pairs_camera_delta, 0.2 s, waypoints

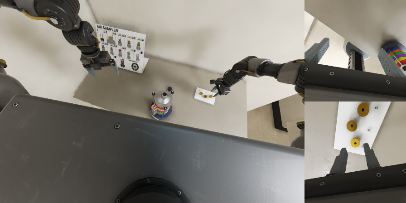R 467 -63 766, 0 40 92, -10 -91 40, 37. L -245 -147 536, 0 40 92, 99 -9 4, 110. Base. Camera 750, 0 -40 -92

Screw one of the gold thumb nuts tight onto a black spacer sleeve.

R: position x=+0 y=-1 z=-1 rotation rx=-0.1 ry=-0.2 rz=+0.1 | L: position x=+0 y=+0 z=+0 | base forward=+0 left=+0 turn_left=+0.0
